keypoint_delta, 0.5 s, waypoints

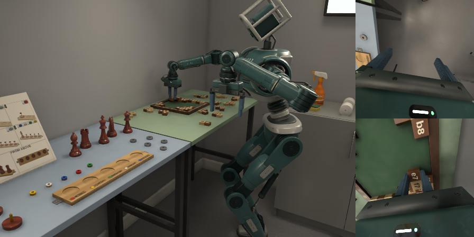R -26 523 2063, 0 100 0, -85 0 53, 28. L 198 360 1213, 0 100 -1, 84 0 -54, 110. Base. Camera 1373, 1 31 95, 100 -2 0

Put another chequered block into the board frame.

R500508502490500506509500494 B500500500
